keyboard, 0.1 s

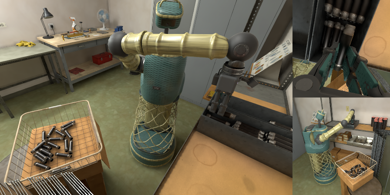R 305 346 440, 3 100 -4, -59 -2 -81, 21. Base. Camera 1587, 3 58 81, 100 -6 0

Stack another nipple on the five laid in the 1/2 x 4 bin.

> f12 s1 x21
